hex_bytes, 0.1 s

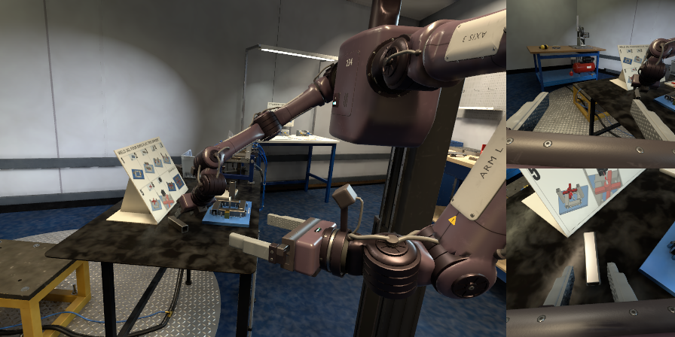R -207 388 908, -50 68 53, 73 0 68, 44. L 22 214 448, -84 7 53, 54 4 84, 110. Base. Camera 462, 2 23 97, 100 -7 0

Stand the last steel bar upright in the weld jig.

80F7FC86E80080080099D800800800800800800000800800800
